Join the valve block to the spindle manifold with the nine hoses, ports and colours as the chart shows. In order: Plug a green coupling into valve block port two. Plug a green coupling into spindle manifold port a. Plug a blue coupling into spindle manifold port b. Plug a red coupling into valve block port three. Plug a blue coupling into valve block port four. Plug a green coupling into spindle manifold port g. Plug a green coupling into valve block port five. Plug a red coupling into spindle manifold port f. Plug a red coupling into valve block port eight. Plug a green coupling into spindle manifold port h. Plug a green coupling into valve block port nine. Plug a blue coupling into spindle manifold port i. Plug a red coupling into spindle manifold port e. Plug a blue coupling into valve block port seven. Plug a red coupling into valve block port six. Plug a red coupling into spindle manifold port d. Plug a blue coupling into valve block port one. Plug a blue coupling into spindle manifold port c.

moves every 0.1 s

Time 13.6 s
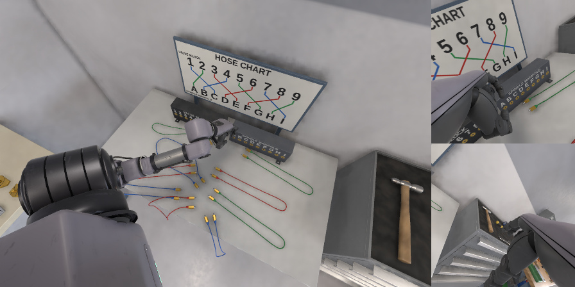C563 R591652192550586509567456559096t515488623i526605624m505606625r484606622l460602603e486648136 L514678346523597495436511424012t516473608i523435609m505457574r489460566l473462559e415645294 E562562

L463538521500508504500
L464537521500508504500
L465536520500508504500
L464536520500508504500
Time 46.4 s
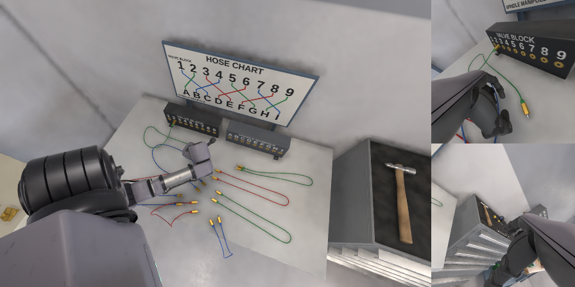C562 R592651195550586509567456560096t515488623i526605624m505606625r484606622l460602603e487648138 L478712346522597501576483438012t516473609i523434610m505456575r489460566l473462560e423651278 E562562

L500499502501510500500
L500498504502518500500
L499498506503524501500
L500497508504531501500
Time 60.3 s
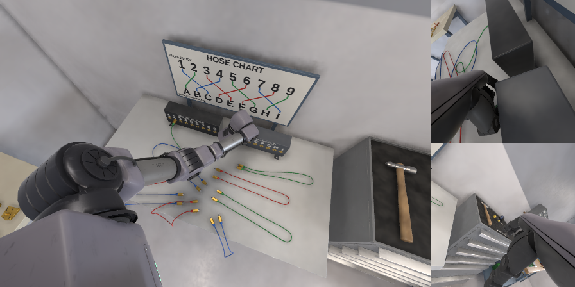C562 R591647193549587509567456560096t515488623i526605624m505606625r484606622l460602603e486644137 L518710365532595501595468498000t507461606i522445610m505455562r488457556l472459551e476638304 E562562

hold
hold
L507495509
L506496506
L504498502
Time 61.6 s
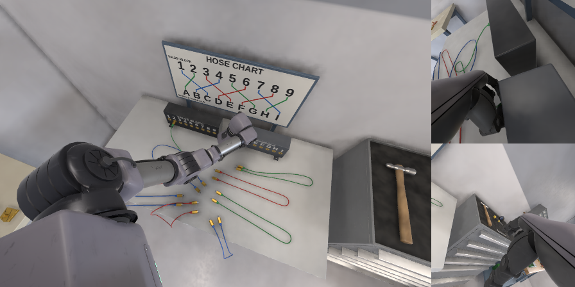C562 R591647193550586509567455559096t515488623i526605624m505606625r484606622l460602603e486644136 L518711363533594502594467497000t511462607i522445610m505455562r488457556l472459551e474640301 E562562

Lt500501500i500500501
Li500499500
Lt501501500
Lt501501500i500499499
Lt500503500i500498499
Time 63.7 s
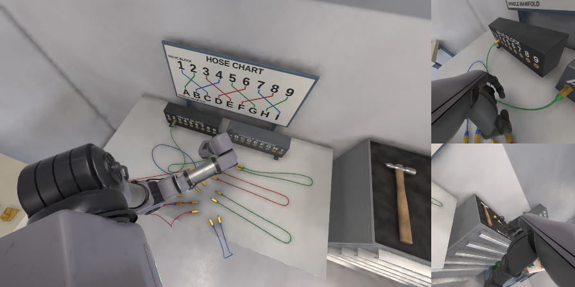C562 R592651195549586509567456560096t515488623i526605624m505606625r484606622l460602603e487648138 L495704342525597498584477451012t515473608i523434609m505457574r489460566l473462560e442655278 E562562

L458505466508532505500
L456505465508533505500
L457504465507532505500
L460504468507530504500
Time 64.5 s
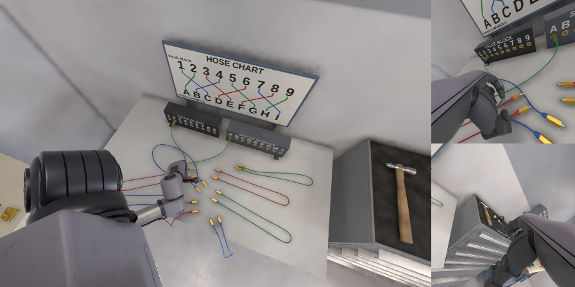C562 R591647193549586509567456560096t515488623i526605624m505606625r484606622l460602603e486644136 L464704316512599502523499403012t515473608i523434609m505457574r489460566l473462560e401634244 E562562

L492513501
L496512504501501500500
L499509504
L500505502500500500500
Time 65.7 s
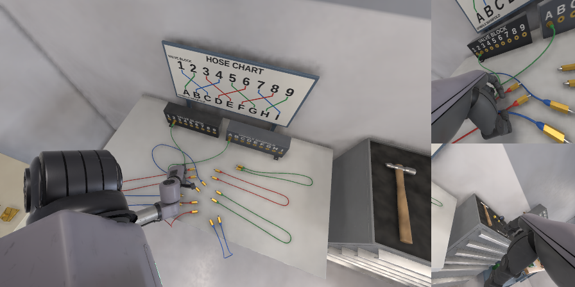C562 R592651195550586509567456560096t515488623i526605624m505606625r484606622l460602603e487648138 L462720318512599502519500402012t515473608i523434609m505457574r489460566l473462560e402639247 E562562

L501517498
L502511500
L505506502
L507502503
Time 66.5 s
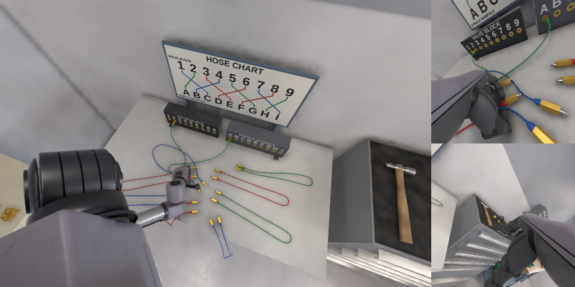C562 R592651195550586509567456560096t515488623i526605624m505606625r484606622l460602603e487648138 L466726319512599502519500402012t515473608i523434609m505457574r489460566l473462560e407642249 E562562

L503502501
Lt501500501
hold
Li500500501
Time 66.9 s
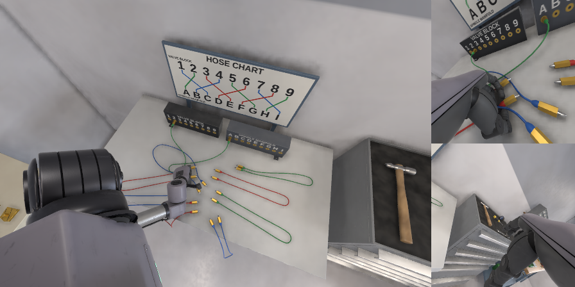C562 R591647193550586509567456559096t515488623i526605624m505606625r484606622l460602603e486644136 L467722317512599502519500402011t515472608i523435609m505457574r489460566l473462560e407639247 E562562

hold
hold
L501501500t501501502i500499501
L501500501
L501501501
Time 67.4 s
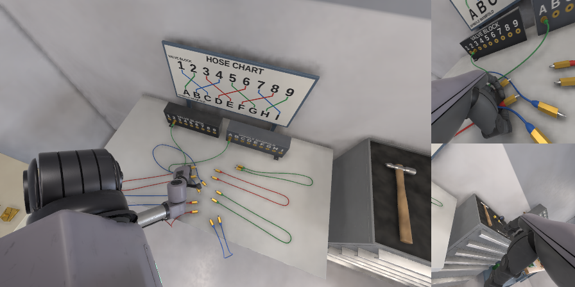C562 R591647193550586509567456559096t515488623i526605624m505606625r484606622l460602603e486644136 L467722317512599502519500402011t516472608i523435610m505457574r489460566l473462560e407639248 E562562

L501502500
L500503500t500499500i500502500
Lt500495500i500506500
hold
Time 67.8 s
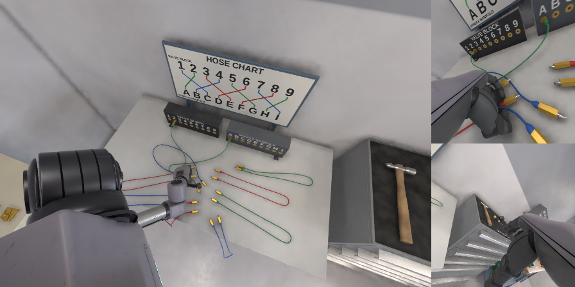C562 R591647193550586509567456559096t515488623i526605624m505606625r484606622l460602603e486644136 L467722318512599502519500402011t516472608i522435610m505457574r489460566l473462560e407639248 E562562

Lt500496500i500505500
Li500501500
Lt500498500i500499500
Lt500498500i500499500
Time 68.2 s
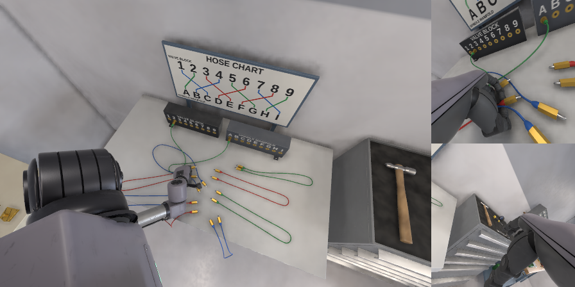C562 R592651195550586509567456560096t515488623i526605624m505606625r484606622l460602603e487648138 L468726320512599502519500402005t516469608i522440610m505457574r489460566l473462560e408643249 E562562

Lt500497500
Lt500496500
hold
hold
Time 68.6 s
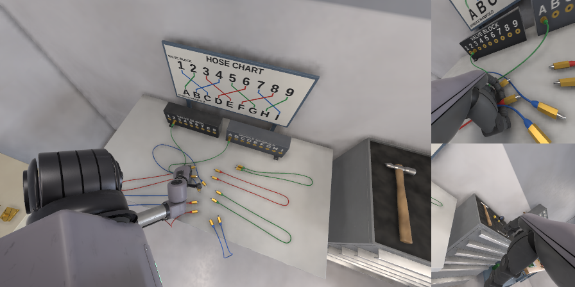C562 R592651195550586509567456560096t515488623i526605624m505606625r484606622l460602603e487648138 L468726320512599502519500402003t516466608i522439609m505457574r489460566l473462560e408643249 E562562

Lt500497500
hold
hold
Lt500497500
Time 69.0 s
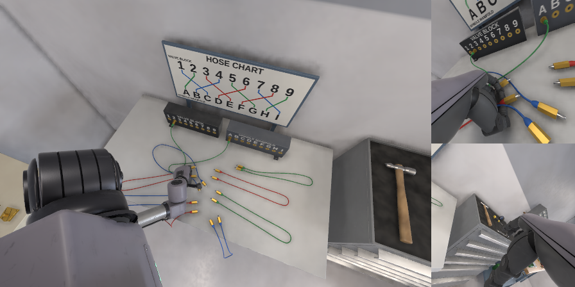C562 R592651195550586509567456560096t515488623i526605624m505606625r484606622l460602603e487648138 L468726320512599502519500402002t516465608i522439609m505457574r489460566l473462560e408643249 E562562

hold
hold
hold
hold
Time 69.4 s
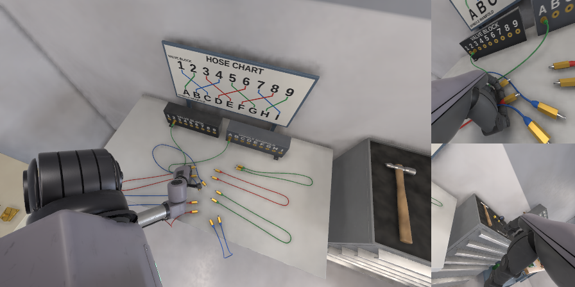C562 R592651195550586509567456560096t515488623i526605624m505606625r484606622l460602603e487648138 L468726320512599502519500402002t515465608i522439609m505457574r489460566l473462560e408643249 E562562

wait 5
Lt500497500
Lt500502500
Lt501498499i500504498m500500499r500500499l500500499
Lt501494497i499508496m500500497r500500497l500500497
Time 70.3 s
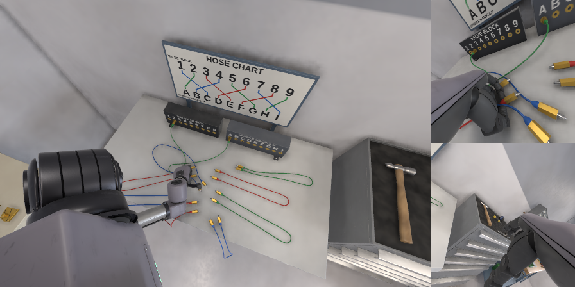C562 R592651195550586509567456560096t515488623i526605624m505606625r484606622l460602603e487648138 L468726320512599502519500402002t515465608i522439609m505457574r489460566l473462560e408643249 E562562

Lt501491496i499509495
Lt501491497m500500497r500500497
Lm500500497r500500497l500500498
L500499500i499508497m500500497l500500498
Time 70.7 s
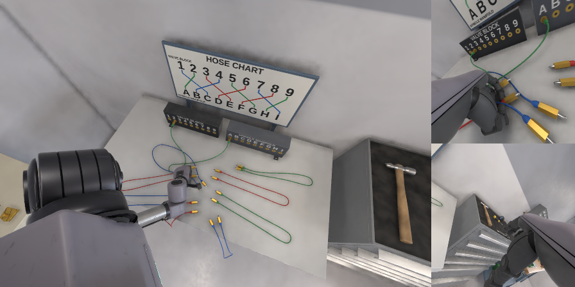C562 R591647193550586509567456559096t515488623i526605624m505606625r484606622l460602603e486644136 L467722318512599502519500402000t515461605i522441608m505456570r489460562l473462556e407639248 E562562

L500497499t502495499m500500497r500500497l500500498
L500493499m500500497r500499497l500500498
L499488499t501497500i499504499m500500497l500499498
L497481498t501499501i500501500m500500497r500499497l500499498
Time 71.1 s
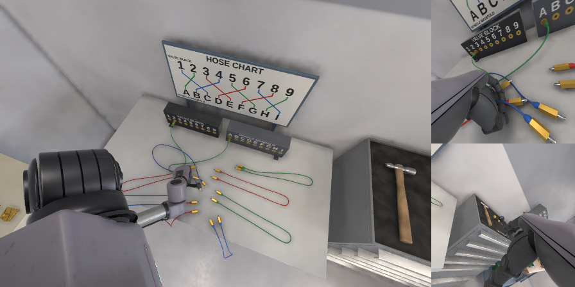C562 R592651195550586509567456560096t515488623i526605624m505606625r484606622l460602603e487648138 L467723319512599502519500402000t516460606i522445608m505456566r488459559l473462554e407642249 E562562

L494477495m500500497r500499498l500499498
L486475489t501498500i500502499m500499498
L481475484l500499499
L481482485t500498499i500503499
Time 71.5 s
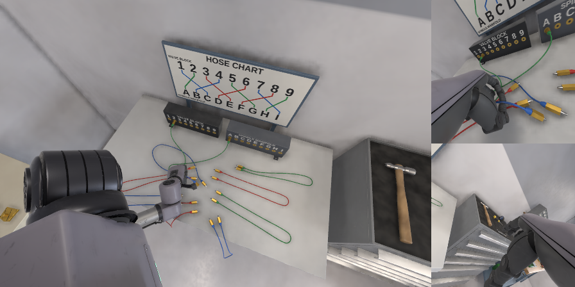C562 R592651195550586509567456560096t515488623i526605624m505606625r484606622l460602603e487648138 L463713315512599502519500402000t516459607i522445608m505456564r488458557l472461552e401637243 E562562

L486488488t500497499i499504499l500499499
L493494494i500503499m500500499r500499499
hold
Li500503499
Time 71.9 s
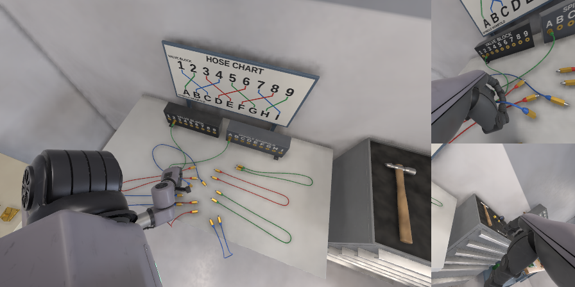C562 R592651195550586509567456560096t515488623i526605624m505606625r484606622l460602603e487648138 L459710312512599502519500402000t516459607i522446608m505455563r488457556l472460551e397633240 E562562

hold
hold
L504504503
L508508507
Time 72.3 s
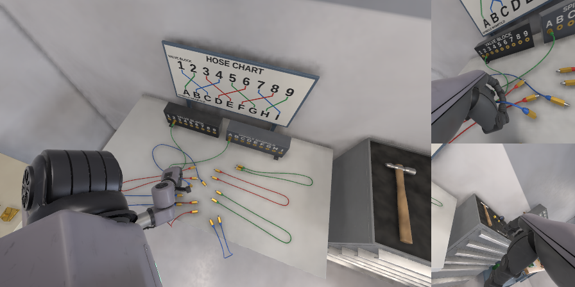C562 R592651195550586509567456560096t515488623i526605624m505606625r484606622l460602603e487648138 L459710312512599502519500402000t516459607i522446609m505455563r488457556l472460551e398633240 E562562

L515514512
L518518515
L517522514
L513524512500499500500t501495498i500504498
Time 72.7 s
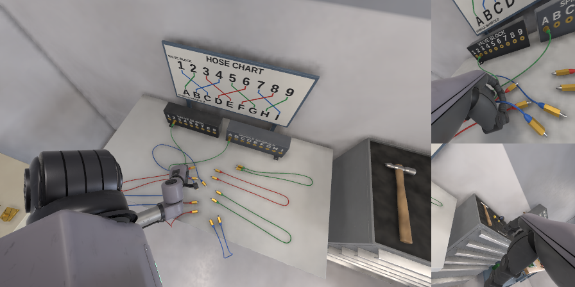C562 R592651195550586509567456560096t515488623i526605624m505606625r484606622l460602603e487648138 L466718318512599502519500402000t516459607i522446609m505455563r488457556l472460551e404640246 E562562

L507522506i500505498
L504518503i500505497
L501511500t501493497i500506497
L500509499i500506497
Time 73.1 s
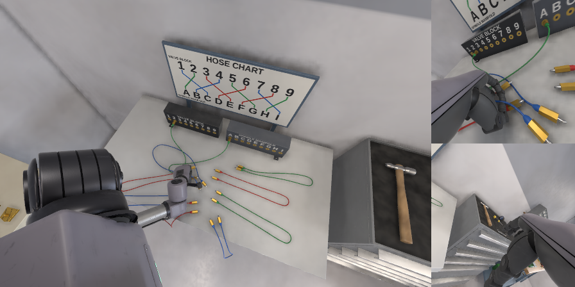C562 R591647193550586509567456559096t515488623i526605624m505606625r484606622l460602603e486644136 L467720318512599503520500402000t516459605i522446607m505455563r488457556l472460551e407639247 E562562

L500509498500500500500t501493498i500507497
Lt501493499
hold
hold
Lt500496501i499504500m500500501r500501501
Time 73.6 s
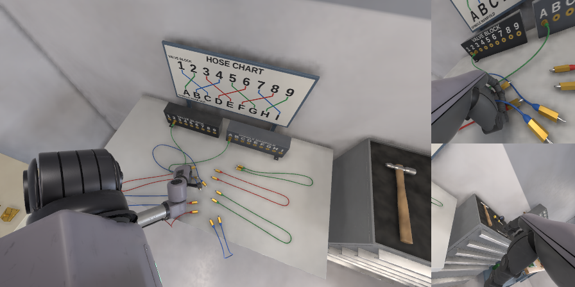C562 R591647193550586509567456559096t515488623i526605624m505606625r484606622l460602603e486644136 L468720318513599503519500402000t516458604i522446606m505455563r488457556l472460551e407639247 E562562

Lt499508505i500493502m500501505r500502504l500501503
Lt499519505i501481503m500501506r500500506l501502506
Lt499527506i502477503m500502508r500502508l500501506
Lt499529506m500500507r500502507l500501505
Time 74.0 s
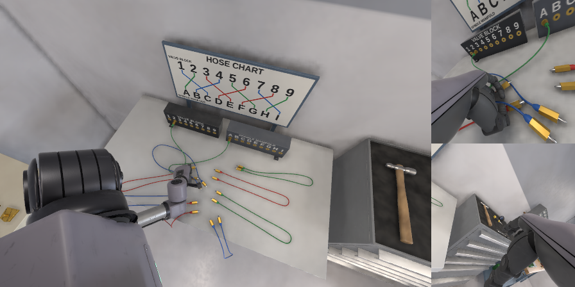C562 R591647193550586509567456559096t515488623i526605624m505606625r484606622l460602603e486644136 L467720318512599503519500402008t516467603i523431609m505457569r488458562l473462556e407639247 E562562

Lt500525505i501492500r500501504l500501504
Lt500513502m500499503r500500502
Lt500503500i500499500
hold
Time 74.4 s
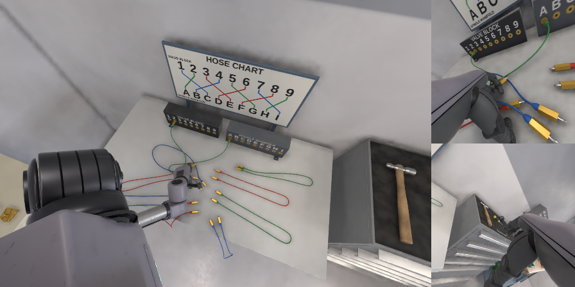C562 R591647193550586509567455559096t515488623i526605624m505606625r484606622l460602603e486644136 L468721318512599503519500402032t515487609i524423609m505457574r489460566l473463560e408639248 E562562

Lt500499499
hold
Lt500499500
hold
L499500500
L499497500t500499500
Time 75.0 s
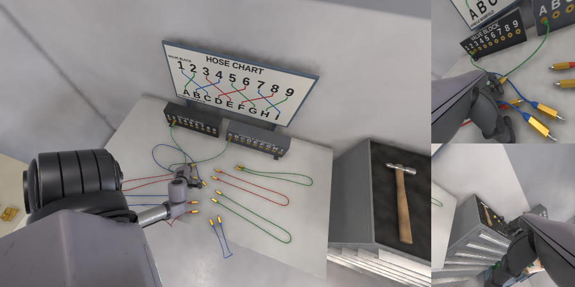C562 R592651195550586509567456560096t515488623i526605624m505606625r484606622l460602603e487648138 L468725320512599502520500402030t516485608i524423610m505456574r489460566l473463560e408643249 E562562

L498491500
L498484500
L495481499t500497500i500503500
L490480498t500493500i500507500
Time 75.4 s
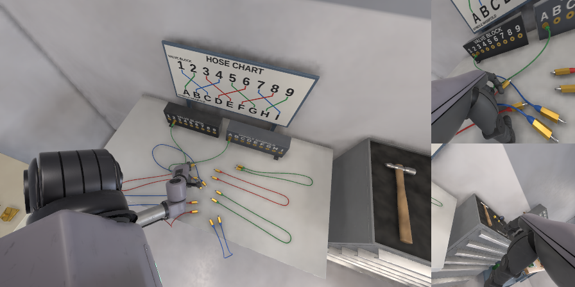C562 R592651195550586509567456560096t515488623i526605624m505606625r484606622l460602603e487648138 L467721320512599503520500402029t516484608i524423610m505456574r489460566l473463560e406641248 E562562

L486482498t500490500i499510500
L487486498t500495500i500505500
L491491499i500505500
L496496499
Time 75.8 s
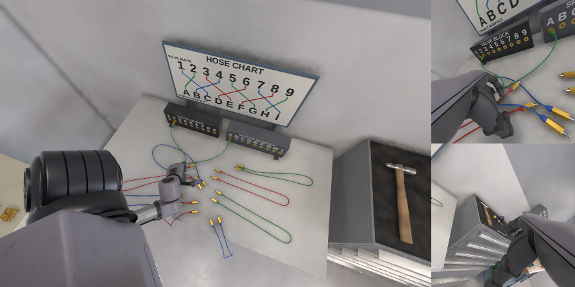C562 R591647193550586509567456560096t515488623i526605624m505606625r484606622l460602603e486644136 L462710317512599503520500402017t516476608i523432610m505456574r489460566l473463560e399634246 E562562

L499498500t500499500
Lt500498500
Lt500497500
Lt500500499i500502500
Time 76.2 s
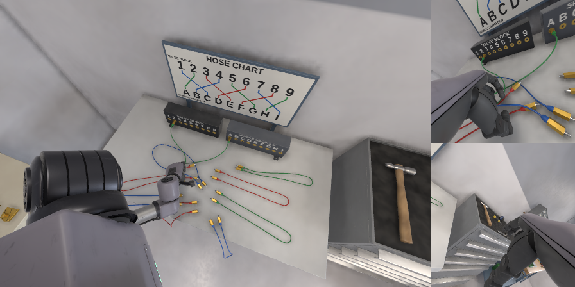C562 R592651195550586509567456560096t515488623i526605624m505606625r484606622l460602603e487648138 L462713319512599503520500402014t516474608i523434610m505456574r489460566l473463560e399637247 E562562

Lt500497498i500505498m500500498r500500498l500500498
Lt500499500i500500501m500500501r500501500l500500499
Lt500497500i500502499m500500499r500500499
Lt499500501i500497501m500500501r500500501l500500501
hold
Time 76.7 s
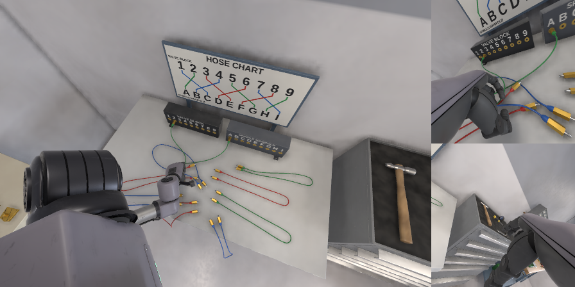C562 R592651195550586509567456560096t515488623i526605624m505606625r484606622l460602603e487648138 L462713319512599503520500402010t516472608i522437609m505456574r489460565l473463559e399637247 E562562

Lt500501501
hold
L500500499500502500500
L502499498500505500500
L505496497500511500500
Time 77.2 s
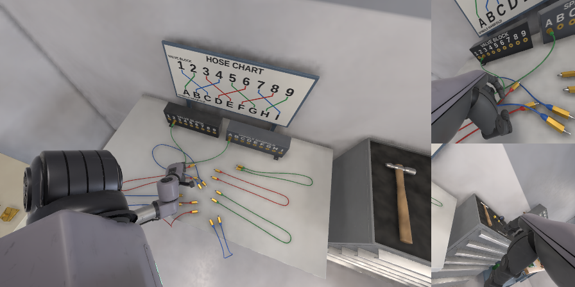C562 R592651195550586509567456560096t515488623i526605624m505606625r484606622l460602603e487648138 L462713318512599502517500401012t516473609i523434610m505456574r489460566l473462560e399637247 E562562

L509494495500518500500
L511492493500525500500
L514490491500530500500
L515491491499532500500
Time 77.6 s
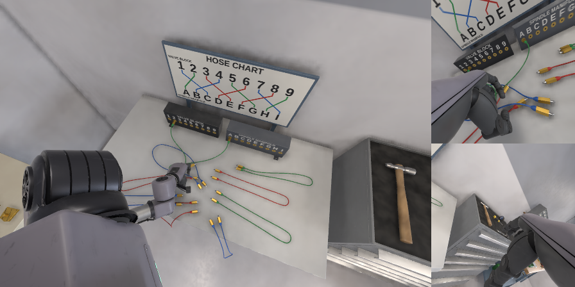C562 R592651195550586509567456560096t515488623i526605624m505606625r484606622l460602603e487648138 L466710315512599498484500401012t516473609i523434610m505456574r489460566l473462560e395634248 E562562

L515493492500530500500
L512498495500524499500
L510504498500517499500
L507508502499510500500
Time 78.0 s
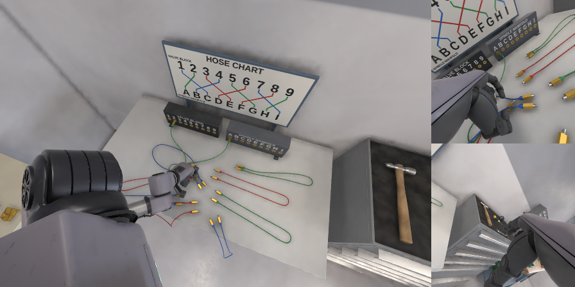C562 R592651195550586509567456560096t515488623i526605624m505606625r484606622l460602603e487648138 L472709313511599494451500413012t516473609i523434610m505456574r489460566l473462560e392632251 E562562

L505510504
L503510504
L501508502500500500500
L500504501
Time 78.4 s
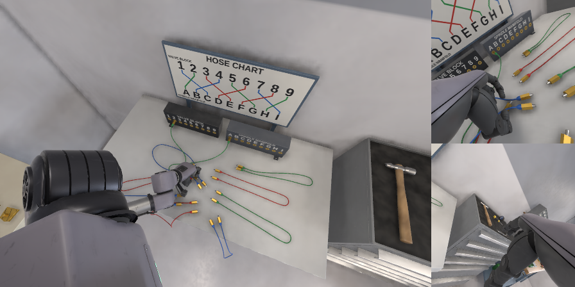C562 R592651195550586509567456560096t515488623i526605624m505606625r484606622l460602603e487648138 L473713314510599493448500415012t516473609i523434610m505456574r489460566l473462560e394634254 E562562

L500502501
hold
L500500500
hold
hold
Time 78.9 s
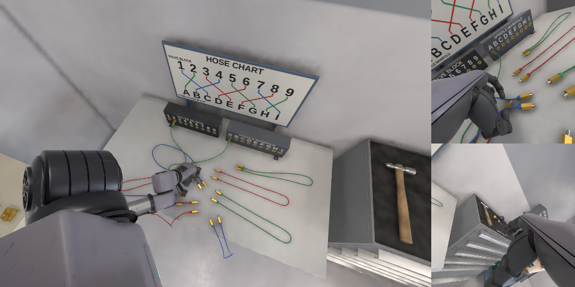C562 R592651195550586509567456560096t515488623i526605624m505606625r484606622l460602603e487648138 L473714315510599493448500415012t516473609i523434610m505456574r489460566l473462560e394635254 E562562

L501504499500501500500
L503509498
L506516496500502499500
L508521494500502499500
